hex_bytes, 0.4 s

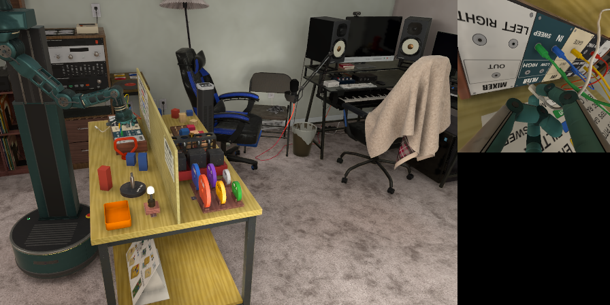R -535 845 1999, 11 77 63, -14 -61 78, 19, tips 0 28 104, 11 6 154, -11 6 154. Base. Camera 1792, 1 45 89, 100 -3 0

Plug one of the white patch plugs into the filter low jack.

85B8F89F36219148F7F81800800800800800800800800800800800800
